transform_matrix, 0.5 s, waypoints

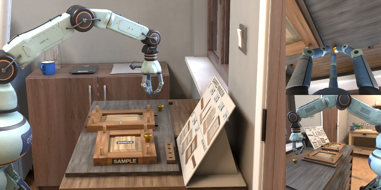R 570 299 116, 0 1 -100, 73 69 0, 20, tips 0 -18 147, 16 9 147, -15 9 147. Base. Camera 536 -1830 672, 0 97 -26, 100 0 -2
matrix: -0.686 0.728 0.001 0.570 0.728 0.686 0.006 0.299 0.003 0.005 -1.000 0.116; gripper: 0.020; thumb: 0.000 -0.018 0.147; index: 0.016 0.009 0.147; middle: -0.015 0.009 0.147
base: 0.000 0.000 0.000

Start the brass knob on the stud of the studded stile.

matrix: -0.686 0.728 0.002 0.569 0.728 0.686 0.006 0.299 0.003 0.005 -1.000 0.116; gripper: 0.019
base: 0.000 0.056 -0.002
